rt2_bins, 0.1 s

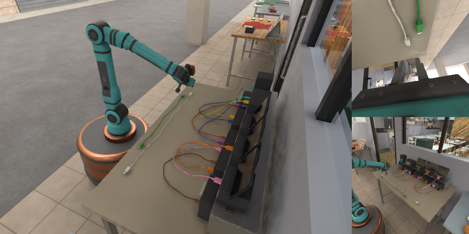R 595 107 95, 17 71 -68, -97 23 -1, 27. Camera 773 -1183 783, -17 79 -60, 98 22 1

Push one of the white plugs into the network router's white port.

0 129 132 116 127 129 128 193
